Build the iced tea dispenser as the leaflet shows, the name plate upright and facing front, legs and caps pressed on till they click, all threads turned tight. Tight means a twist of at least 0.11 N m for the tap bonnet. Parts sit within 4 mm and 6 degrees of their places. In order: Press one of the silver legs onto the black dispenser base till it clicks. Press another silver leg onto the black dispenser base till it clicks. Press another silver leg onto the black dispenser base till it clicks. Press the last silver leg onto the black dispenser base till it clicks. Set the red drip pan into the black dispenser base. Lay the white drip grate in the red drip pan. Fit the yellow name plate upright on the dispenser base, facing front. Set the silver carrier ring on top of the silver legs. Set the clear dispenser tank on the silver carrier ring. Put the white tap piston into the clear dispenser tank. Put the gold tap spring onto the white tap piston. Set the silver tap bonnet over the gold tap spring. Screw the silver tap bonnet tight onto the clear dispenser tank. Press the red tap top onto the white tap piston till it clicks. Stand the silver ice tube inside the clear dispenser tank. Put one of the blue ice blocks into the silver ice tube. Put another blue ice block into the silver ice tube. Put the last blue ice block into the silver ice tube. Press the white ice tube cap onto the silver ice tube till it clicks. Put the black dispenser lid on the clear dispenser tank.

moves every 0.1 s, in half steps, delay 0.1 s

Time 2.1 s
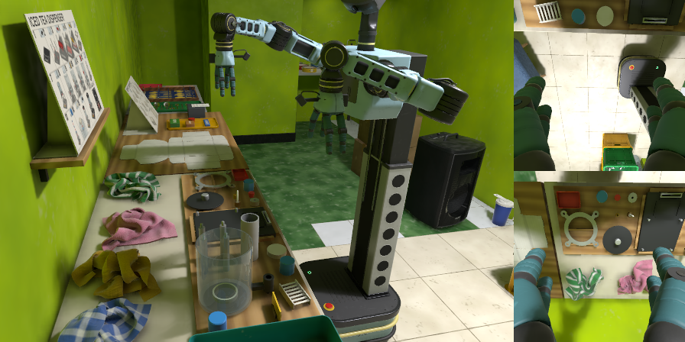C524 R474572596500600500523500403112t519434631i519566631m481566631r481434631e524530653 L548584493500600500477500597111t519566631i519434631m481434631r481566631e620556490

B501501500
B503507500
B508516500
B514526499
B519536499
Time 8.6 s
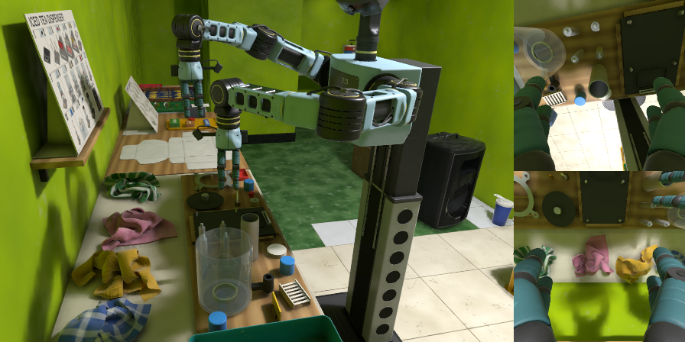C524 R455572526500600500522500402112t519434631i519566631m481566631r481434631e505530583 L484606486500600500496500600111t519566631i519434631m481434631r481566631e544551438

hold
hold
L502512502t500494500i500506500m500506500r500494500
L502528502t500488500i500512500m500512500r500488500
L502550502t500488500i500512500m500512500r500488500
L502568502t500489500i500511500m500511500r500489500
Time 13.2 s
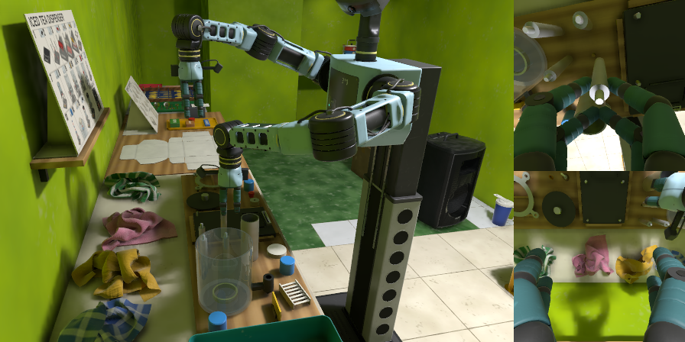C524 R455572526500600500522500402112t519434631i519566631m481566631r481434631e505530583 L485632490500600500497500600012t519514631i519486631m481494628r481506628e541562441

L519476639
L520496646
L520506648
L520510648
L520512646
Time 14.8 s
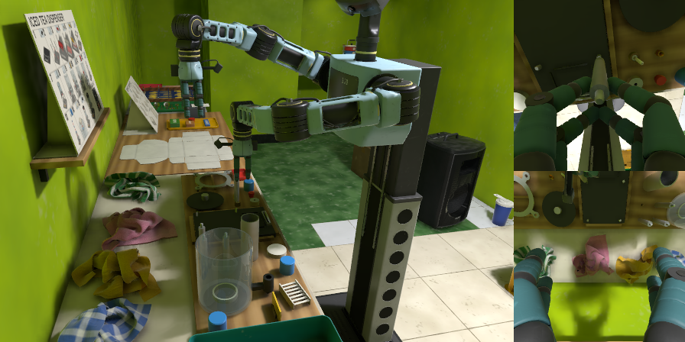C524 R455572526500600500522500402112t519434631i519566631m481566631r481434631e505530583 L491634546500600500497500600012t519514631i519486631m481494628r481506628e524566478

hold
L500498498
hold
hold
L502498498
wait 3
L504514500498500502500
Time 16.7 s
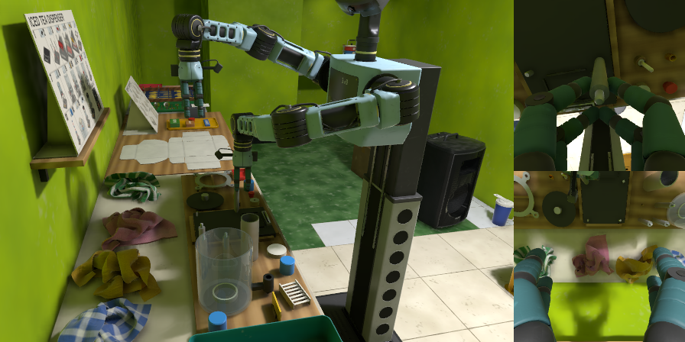C524 R455572526500600500522500402112t519434631i519566631m481566631r481434631e505530583 L492644546500600499497501600012t519514631i519486631m481494628r481506628e525570480

hold
L502502498t500486494i500523489m500513494r500487494
L502506498t500475486i500538474m500528480r500472480
L502510498t500464475i500549455m500539462r500461462
L502512500i500549453m500539461r500461461
L502514500
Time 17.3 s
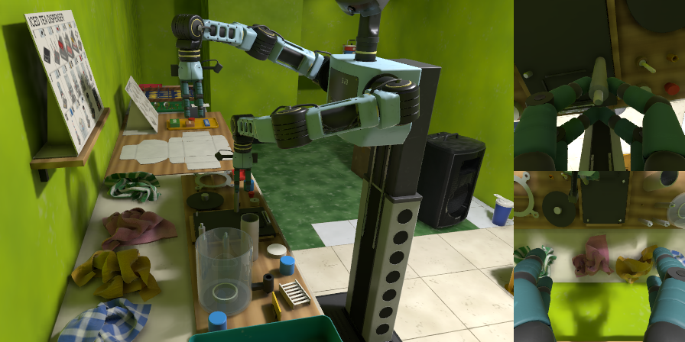C524 R455572526500600500522500402112t519434631i519566631m481566631r481434631e505530583 L492645546500600499497501600010t519513630i519486631m481495627r481505627e525571480

L502518500
L502522500500500498500
L502526500
L502526498
L502526498t500465476i500548455
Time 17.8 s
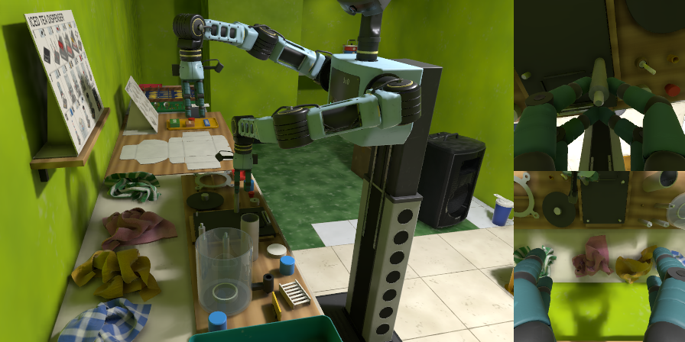C524 R456571526500600500522500402112t519434631i519566631m481566631r481434631e505530583 L491646546499600499497501600010t519513629i519487630m481496627r481504627e525572480

L502524498
hold
hold
R496500518500496500500t500512500i500488500m500488500r500512500 L502516498t500481490i500530483m500524484r500476484
R494502535500490500500 L502508498t500501500i500501500m500501500r500501500
R488502565500480500500t500511499i500489499m500489499r500511499 L502502498t500502500i500498500m500498500r500502500
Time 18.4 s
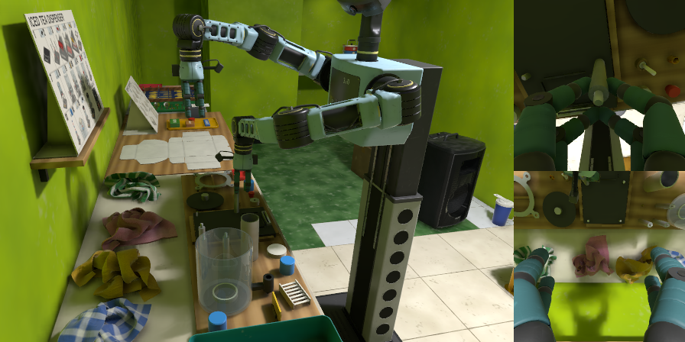C524 R455572527500600500523500403103t519441632i519560632m481560632r481440632e505530583 L491646546498600499497501600011t519513629i519486630m481495628r481505628e525572480

R487502591500472500500t500510499i500490499m500490499r500510499 L502494500t500503500i500496500m500496500r500504500
R486500615500466500500t500512500i500489500m500489500r500511500 L504476500t500506501i500494500m500490501r500509501
R486500631500462500500t500513500i500488500m500488500r500512500 L506460501t500508501i500493500m500489502r500511502
R487504639500458500500t500504500i500494500m500494500r500506500 L506436501t500505501i500496500m500489502r500510502
R486508643500456500500t500518498i500472497m500472497r500528497 L502416496t500501501i500498501r500507502
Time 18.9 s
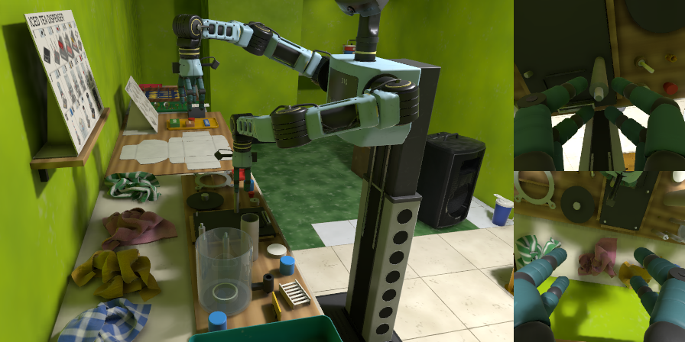C524 R452572547500600500542500409068t519459631i519543631m481543631r481457631e503529601 L491643546500600499497501600027t519522630i519479630m481485629r481516629e525571480

R491518642500456500500t500504500i500495500m500495500r500505500 L498398486500500500500m500495501r500505501
R499528639502456500500t500519497i500472494m500472494r500528494 L490390469500502502500m500497501r500503501
R512542632502456498500t500494500i500508500m500508500r500492500 L482408437500506504500
R527556626502456498500t500492501 L473436408500508504500
R542570614502456498500e541534608 L466474385501510504500t500501500
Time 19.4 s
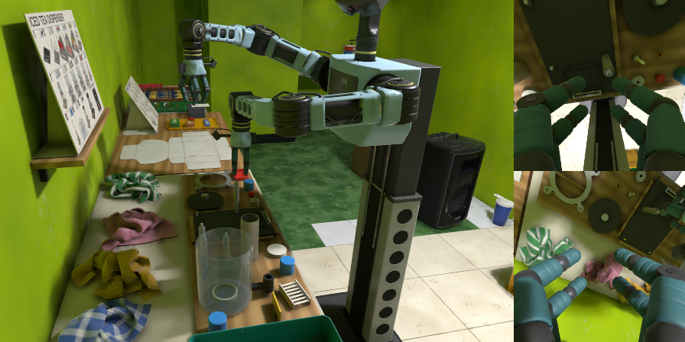C524 R450578575500600499567500426041t519469630i519527630m481527630r481473630e506532625 L489625540498600499498501600027t519521631i519478631m481479631r481521631e524562474

R554582601502458500500 L461502374500510504500
R564592586500458500500 L459522372499510506500
R571598575500456500500 L461532372499508506500
R577604566500456498500 L461538374499508506500
R579604558500456498500 L461540374499508506500
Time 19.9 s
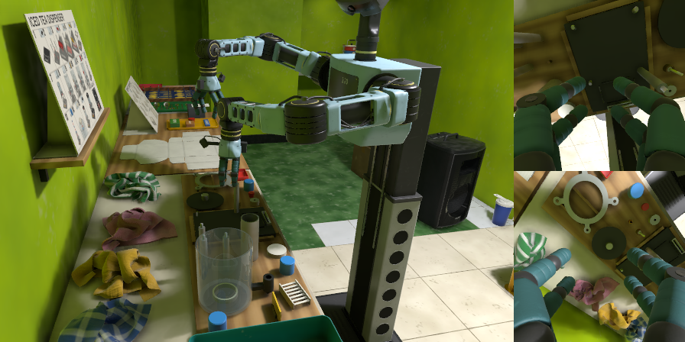C524 R461595594499600500586500449059t519462631i519537631m481537631r481463631e515540646 L481626516495600500505500600028t519522631i519478631m481478631r481522631e530560457

R578598550500460498500 L461538372499510506500
R573590545500464498500 L461538374501510506500
R558572535500470500500 L464536381501510506500
R545554528500478500500 L469532393499508506500
R528532516502486500500 L474524414
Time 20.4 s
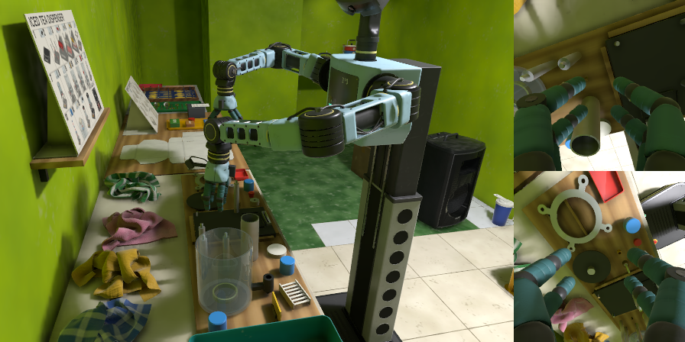C524 R475613604500600499596500473059t519462631i519538631m481538631r481462631e527550659 L473634492492600501511500599028t519522631i519478631m481478631r481522631e537563446

L482518435500504504500
L491512461
hold
R502500500
hold
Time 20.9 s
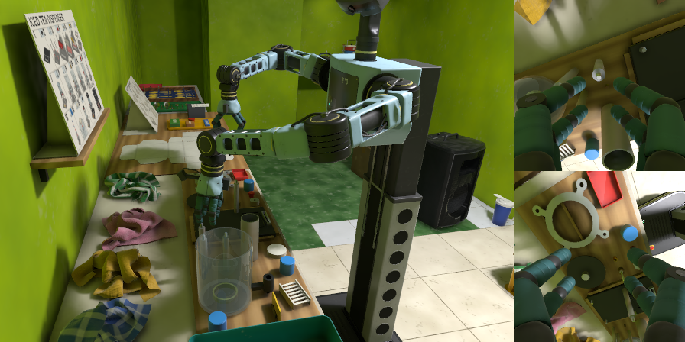C524 R477616605500600500597500477059t519462631i519538631m481538631r481462631e530551661 L470637482490599501514500599028t519522631i519478631m481478631r481522631e540565443

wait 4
R504498499
hold
hold
R504498499
hold
hold
L502512498
L502528498
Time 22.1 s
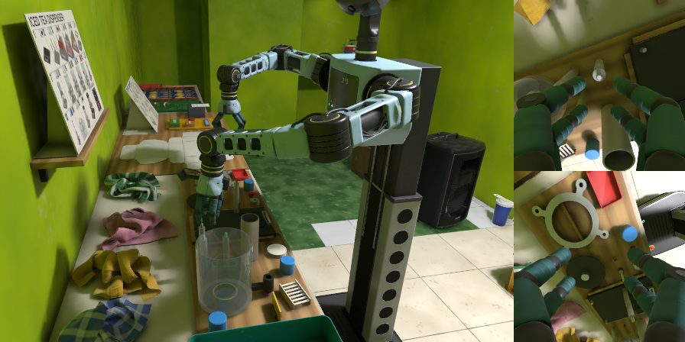C524 R477616605500600500597500477059t519462631i519538631m481538631r481462631e530552661 L470637482490599501514500599028t519522631i519478631m481478631r481522631e540565443

L502550498e492518513
L502564498e492522515
L502564500
L502552500
L502532500
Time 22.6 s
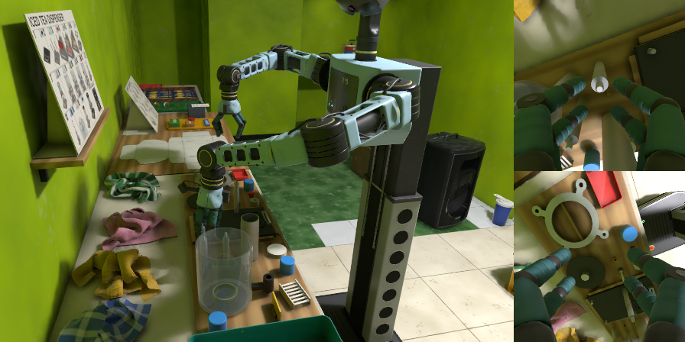C524 R477616605500600500597500477059t519462631i519538631m481538631r481462631e530552661 L469647482490599501514500599028t519522631i519478631m481478631r481522631e539568445

Lt500494500i500507500m500505500r500494500
L502506498t500498499i500503499m500502499r500497499
Lt500494498i500509497m500508498r500492498
L502502498t500495500i500505500m500504500r500495500
Lt500497501m500503501r500497501
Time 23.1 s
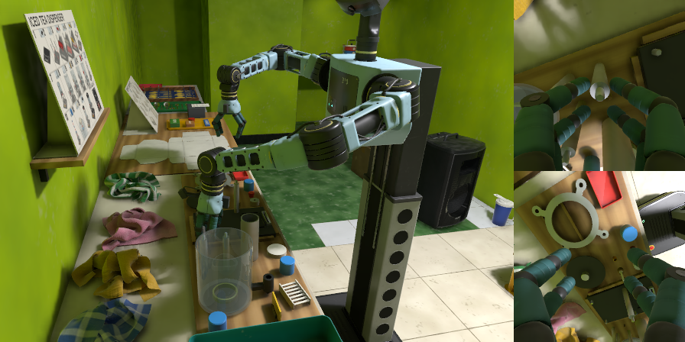C524 R477616605500600500597500477059t519462631i519538631m481538631r481462631e530552661 L469650482490599501514500599017t519517630i519484630m481483630r481516630e539570446

Lt500503501i500497501m500502501r500498501
Lm500503500r500497500
Lt500496499i500505499m500503499r500497499
L502496500t500490497i500512496m500508497r500491496
L504486500t500496500i500504500m500502500r500499500
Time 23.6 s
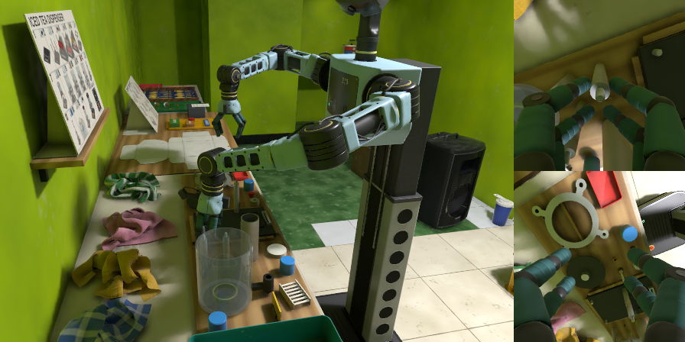C524 R477616605500600500597500477059t519462631i519538631m481538631r481462631e530552661 L469650482490599501514500599015t519516631i519485631m481487630r481512630e539570446

L504472500t500499500i500503499m500501500r500498500
L502450500t500495498i500510496m500505498r500495498
L499432508500502500500t500490496i500516493m500512495r500488495
L494420535500508500500i500516493m500511495r500489495
L488416565500516500500t500490496i500516493m500510495r500490495
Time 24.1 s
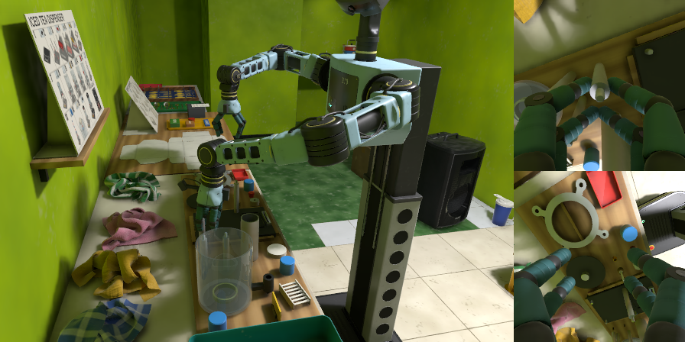C524 R477616605500600500597500477059t519462631i519538631m481538631r481462631e530552661 L469644482490599501514500599013t519515631i519486631m481493628r481506628e539568445

R502498500 L482430601500522500500
L475446624500524500500
L473466638500524500500m500509496
L472480644500524500500
L472488646500526500500
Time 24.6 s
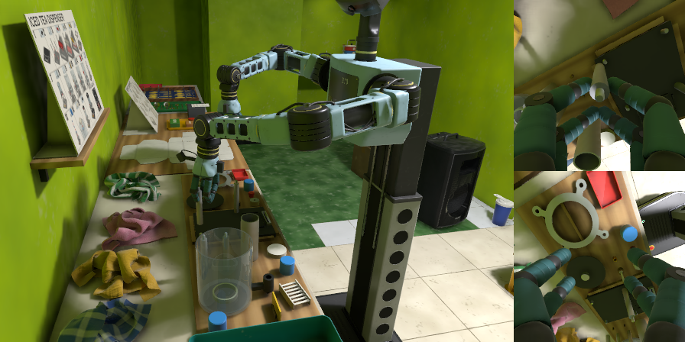C524 R477616605500600500597500477059t519462631i519538631m481538631r481462631e530552661 L465632501490599502527500596012t519515630i519486630m481494628r481505628e532563455

L472494644500526500500
L475498638502524502500
L477504624502522502500
L485516593502516502500
L491526557500512502500
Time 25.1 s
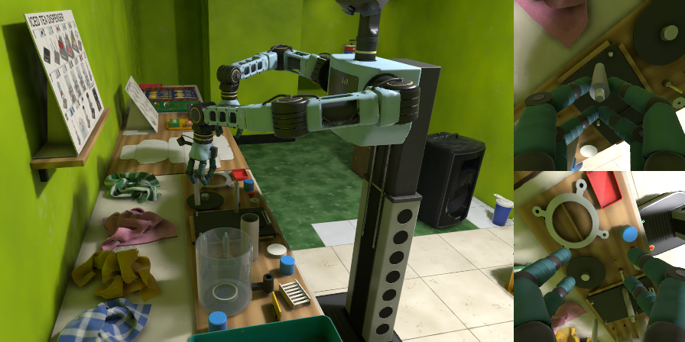C524 R477616606500600500597500477059t519462631i519538631m481538631r481462631e530552661 L459631531492600504544500590012t519515630i519486630m481494628r481505628e524564479

L497524526
hold
hold
hold
hold
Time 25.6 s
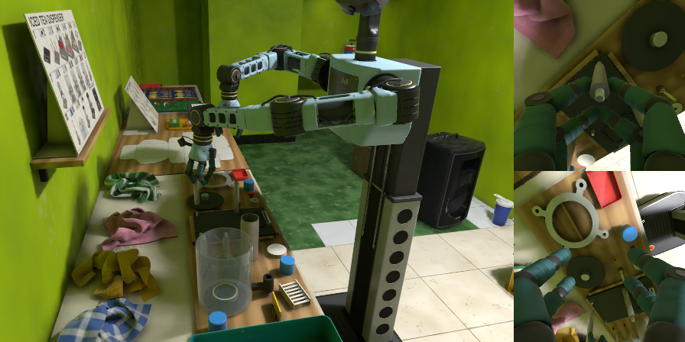C524 R477616605500600500597500477059t519462631i519538631m481538631r481462631e529551661 L458634536491600504547500588012t519515630i519486630m481494628r481505628e524567489

L502514498502500502500
L502528498
L502538496
L502536498
L504528499
L504524499
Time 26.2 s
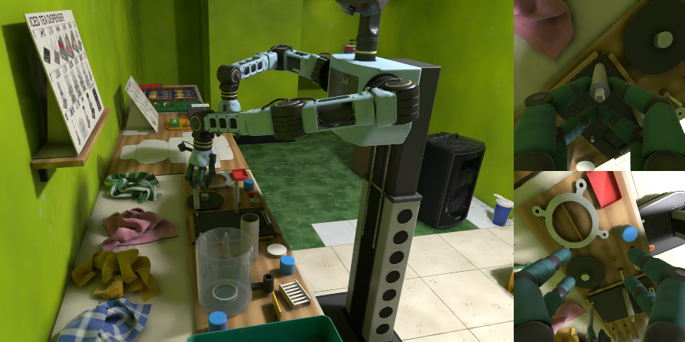C524 R477616606500600500597500477059t519462631i519538631m481538631r481462631e530552661 L457640536491599505547500588012t519515630i519486630m481494628r481505628e524569490

L504520499
L504518499
L502512498
hold
hold
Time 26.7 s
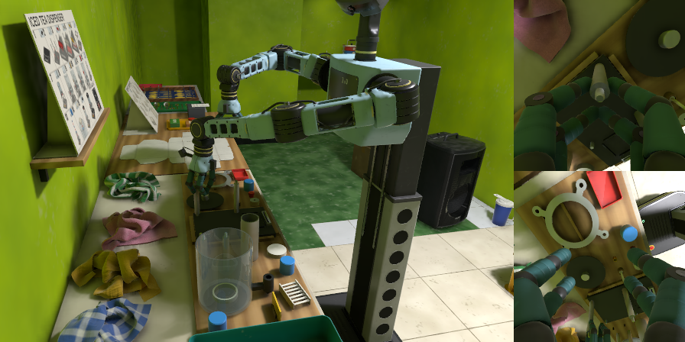C524 R477616606500600500597500477059t519462631i519538631m481538631r481462631e530552661 L457644536490599505547500588012t519515630i519486630m481494628r481505628e525572492

hold
L504498499
hold
Lt500487494i500522490m500515492r500485492
L504500497t500475487i500537476m500530479r500471479
L504504497t500465476i500548456m500541460r500460460
L504508499500500498500t500465475i500548455r500460459
L502512498m500540460
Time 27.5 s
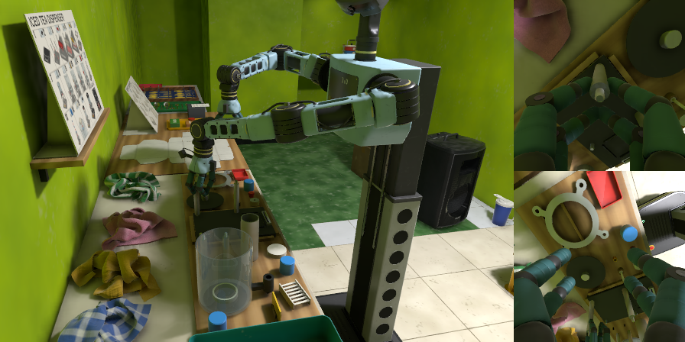C524 R477616606500600500597500477059t519462631i519538631m481538631r481462631e530552661 L457645536490599505547500588011t519514630i519487630m481495628r481504628e525572492

L504514500t500466476
L504516499
L506522499
L504526497
hold
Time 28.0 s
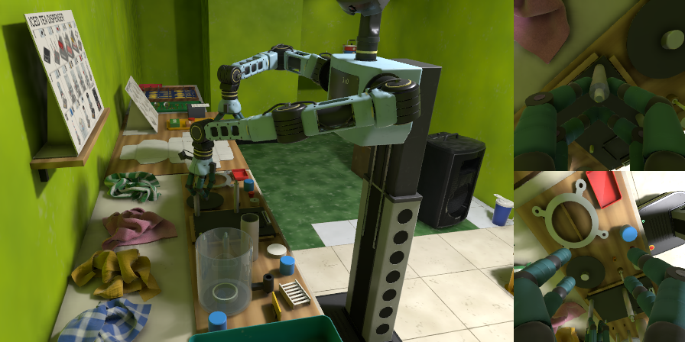C524 R478616606500600500597500477059t519462631i519538631m481538631r481462631e529551661 L457646536490599505547500588010t519513629i519487630m481495628r481504628e525573494

hold
L504522499
hold
hold
L504514499t500481491i500530483m500525483r500475483
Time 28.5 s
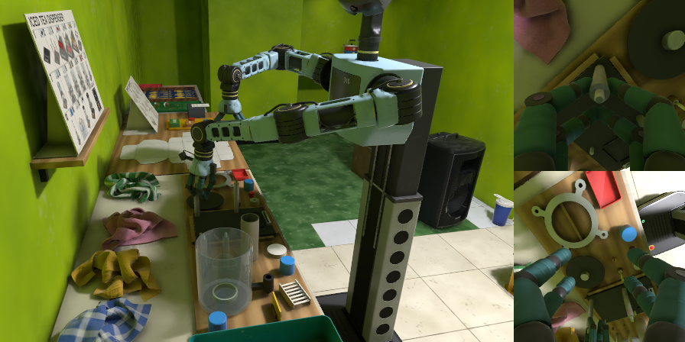C524 R478616605500600500597500477059t519462631i519538631m481538631r481462631e529551660 L457647536489599505547500588010t519513629i519487630m481495628r481504628e525573494

L504506499t500500501i500500501m500501500r500501500
L504500499t500502500i500498500m500498500r500502500
L504492499t500504500i500497500m500496500r500504500
L506474499t500506500i500495500m500490501r500510501
L508454497t500508501i500493500m500489502r500512502
L509430495t500504502i500496501m500490502r500511502
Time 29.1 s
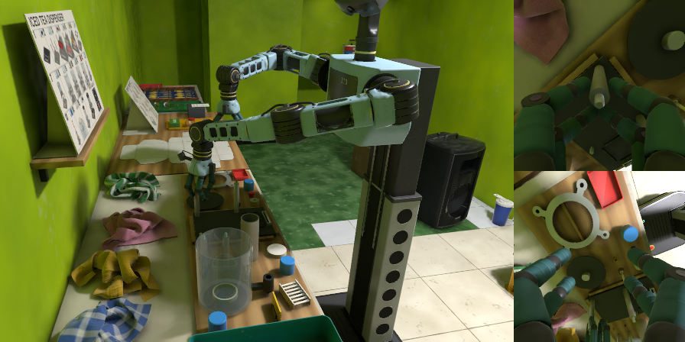C524 R477616606500600500597500477059t519462631i519538631m481538631r481462631e529552661 L457646537491599505547500588019t519518629i519483630m481490629r481510629e525573494

L507412491500498500500t500501501m500493501r500507501
L513414479500486500500r500504501
L519426464500474500500m500497500
L532444435500458500500r500502500
L546460407500446500500
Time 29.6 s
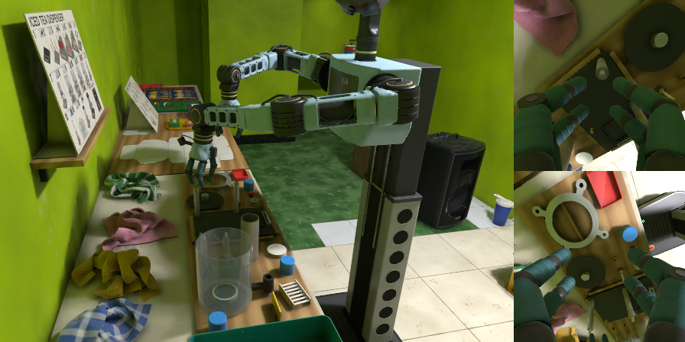C524 R477616606500600500597500477059t519462631i519538631m481538631r481462631e530552661 L458632534490599504542500591027t519522631i519478631m481479631r481521631e524565485

R504498499500500500500 L556478386500436500500r500501500
L562494377500432498500
L564506373500430498500
L564512373500428498500
L564514373500428498500
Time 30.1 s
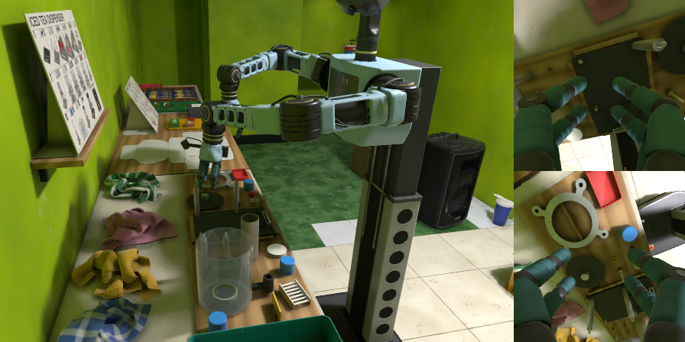C524 R477616605500600500597500477059t519462631i519538631m481538631r481462631e530552661 L468627514489599500503500600027t519522631i519478631m481478631r481522631e529561461

L564516371500428498500
L564518371500428498500
L562522373500430498500
L557526384500436498500e565500433
L548530401500444498500
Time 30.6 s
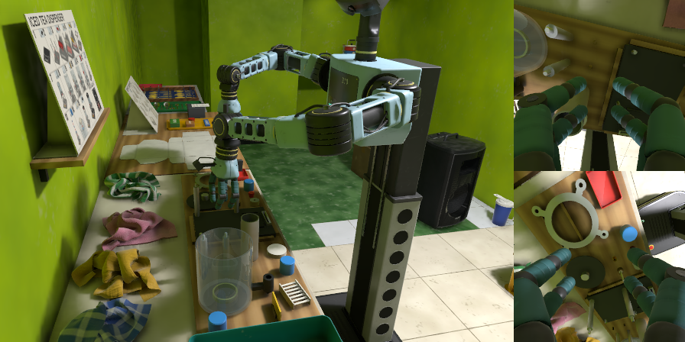C524 R477616606500600500597500477059t519462631i519538631m481538631r481462631e530552661 L480630489490599496456499590027t519522631i519478631m481478631r481522631e541561441

L537532428498460498500
L524532455498476498500
L513524475498488500500
hold
hold
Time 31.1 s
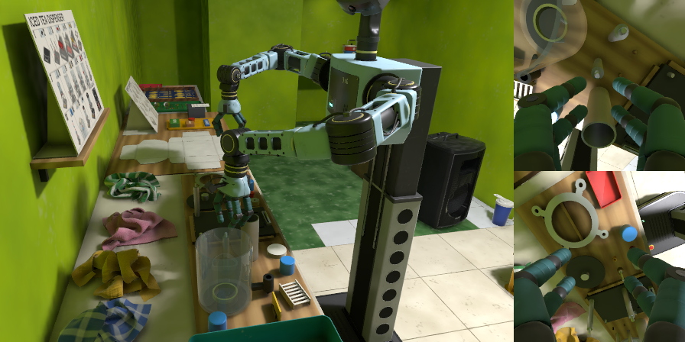C524 R477616605500600500597500477059t519462631i519538631m481538631r481462631e530551661 L486636475492599493433500575027t519522631i519478631m481478631r481522631e550562433

L504500499500500500500
R502498498
hold
L502502500
L500514500
L500528502
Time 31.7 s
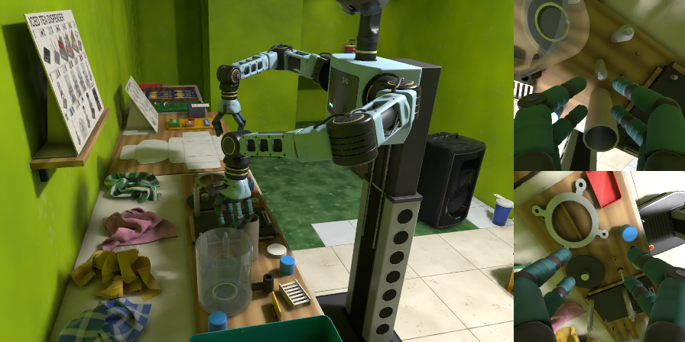C524 R477616605500600500597500477059t519462631i519538631m481538631r481462631e530551661 L486637474492599493433500574027t519522631i519478631m481478631r481522631e550562433

L500548502
L500562502
L502562500
L502552500
L502534500
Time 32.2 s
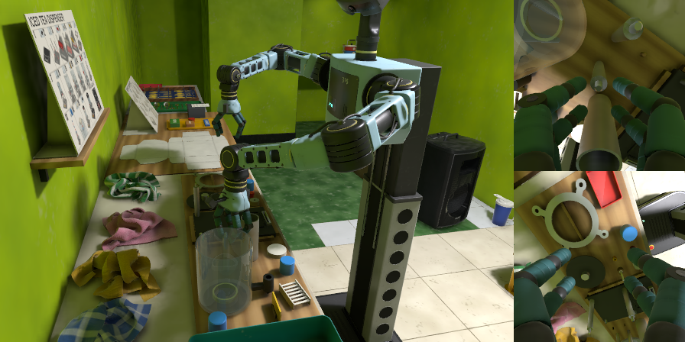C524 R477616605500600500597500477059t519462631i519538631m481538631r481462631e529551661 L486647474493599493433500574027t519522631i519478631m481478631r481522631e548566435

Lt500495500i500506499m500505500r500495500
L502508498t500490500i500506499m500510500r500490500
Lt500493500i500505500
Lt500496500i500504500m500504500r500495500
Lt500499500i500501500r500499500
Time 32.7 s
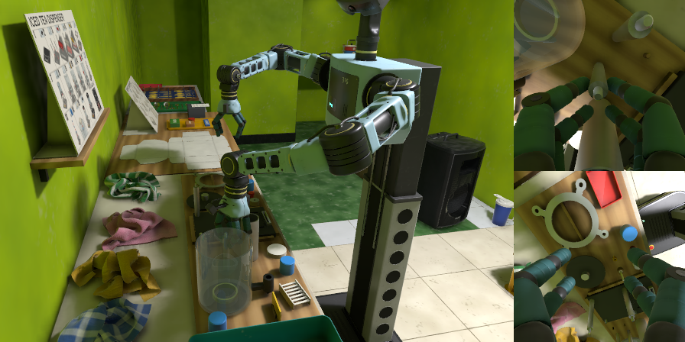C524 R477616605500600500597500477059t519462631i519538631m481538631r481462631e530551661 L486650474492599493433500574015t519515631i519483631m481486631r481514631e548568436

Lt500495498i500507497m500505498r500495497
Lt500491496i500513495m500511495r500489495
Lt500490496i500516494m500514494r500486494
L502498500i500515494m500510496r500490496
L502488500t500490497i500516494
L502474500
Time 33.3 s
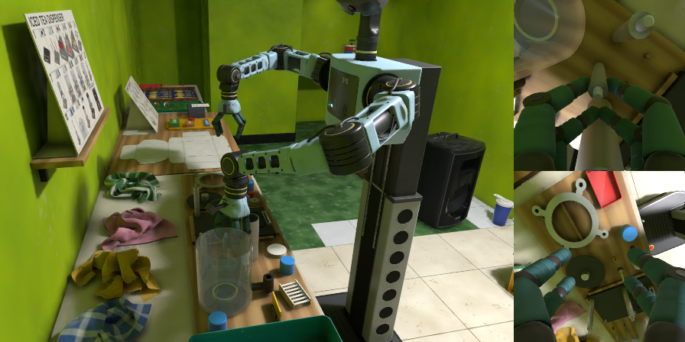C524 R477616605500600500597500477059t519462631i519538631m481538631r481462631e529551661 L486650474492599493433500574012t519513630i519484631m481494628r481506628e548568436

L502452500
L500436504
L493418523
L480410548
L468422581
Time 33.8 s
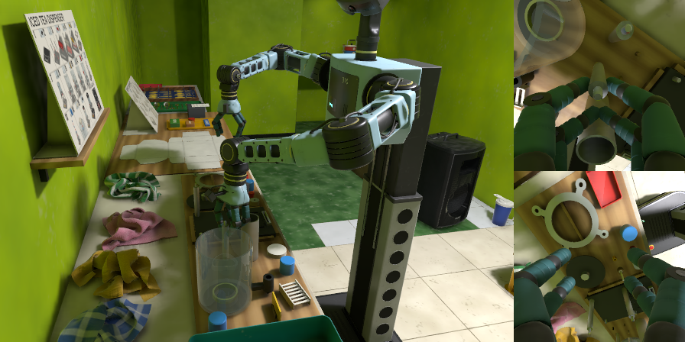C524 R477616605500600500597500477059t519462631i519538631m481538631r481462631e530551661 L485640476492599493433500574012t519513631i519484631m481494628r481506628e549565435

L461444606e431482566
L475466624e428488578
L498480631
L537488625
L571492612
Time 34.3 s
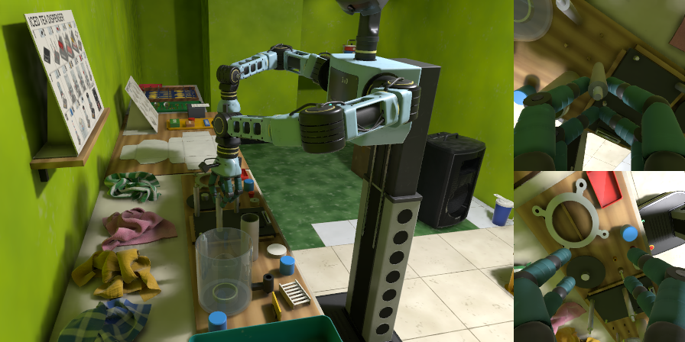C524 R477616605500600500597500477059t519462631i519538631m481538631r481462631e529551661 L480630498493599493433501574012t519513631i519484631m481494628r481506628e537561446

L591498592
L594506574
L572520551
L549530530
L525526513
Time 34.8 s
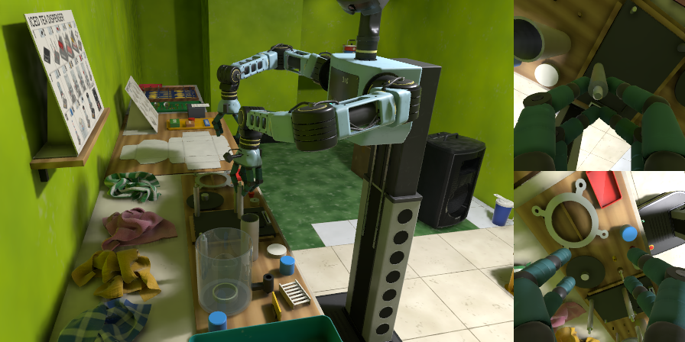C524 R477616605500600500597500477059t519462631i519538631m481538631r481462631e529551661 L495632514492599493433500574012t519513631i519484631m481494628r481506628e534562451

hold
hold
hold
hold
L502516500
L502530502
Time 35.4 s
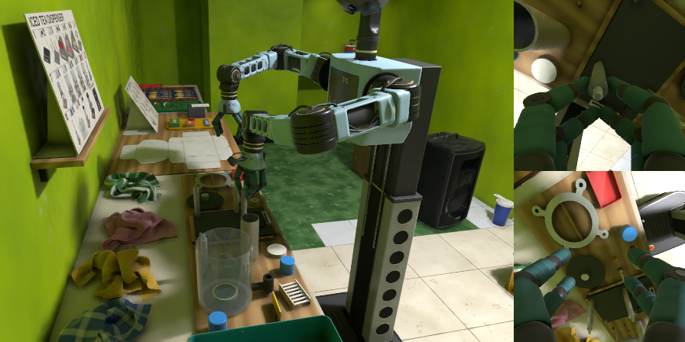C524 R477616605500600500597500477059t519462631i519538631m481538631r481462631e529551661 L497634516492599493433500574012t519513631i519484631m481494628r481506628e534564452

L502540502
L502538500
L502530498
L504524499
L504522499
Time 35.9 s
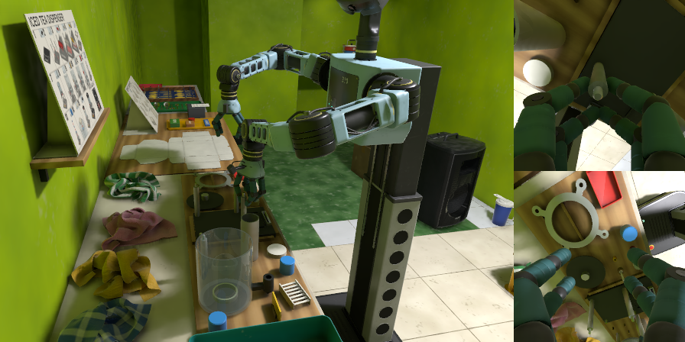C524 R477616605500600500597500477059t519462631i519538631m481538631r481462631e529551661 L497641516493599493433500574012t519513631i519484631m481494628r481506628e533567453

L502520498
hold
L502506498
hold
hold
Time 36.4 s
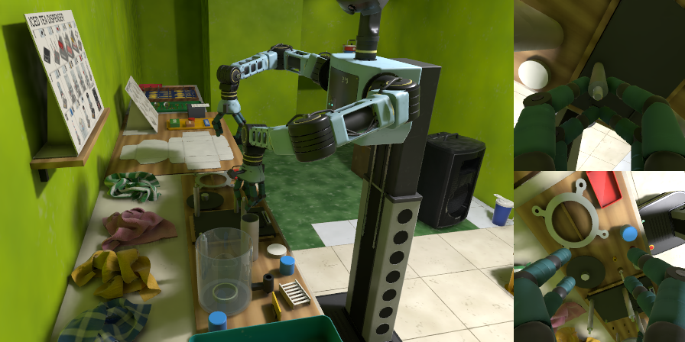C524 R477616605500600500597500477059t519462631i519538631m481538631r481462631e529551661 L497644516492599493433500574012t519513631i519484631m481494628r481506628e533569453

hold
L502502500500500502500t500481491i500530484m500520488r500480488
L502504500t500470481i500544467m500534472r500466472
L502508500t500465474i500548456m500539462r500461462
L502512498t500465474i500549455m500539461r500461461
L502516498i500549454r500461461
L502518498t500466475
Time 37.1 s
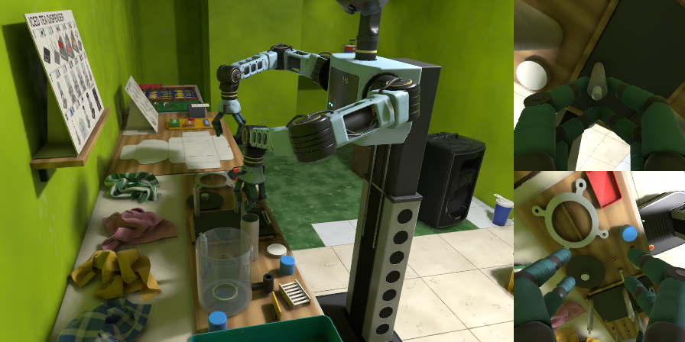C524 R477616605500600500597500477059t519462631i519538631m481538631r481462631e529551661 L497646516492599493433500574010t518511630i519485631m481495627r481504627e533569454

L502524498t500466476
L502528496
hold
Lt500465475i500548456
L500524496
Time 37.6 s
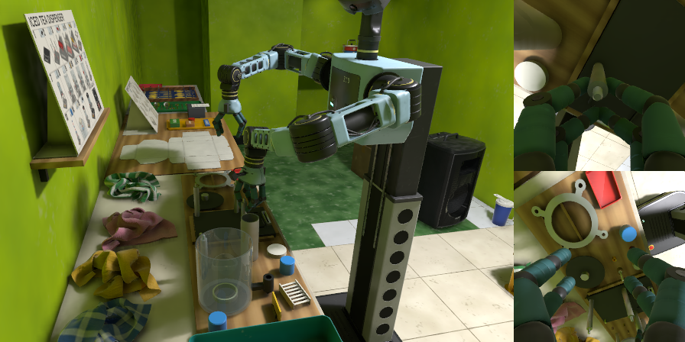C524 R478616606500600500597500477059t519462631i519538631m481538631r481462631e529551661 L497647516490599492433500574009t519511629i519485630m481495628r481504627e533570454

hold
hold
L502514496t500473483i500542470m500533473r500467473
L502506496t500490496i500517493m500513493r500487493
L502500496t500501500i500499500m500499500r500501500
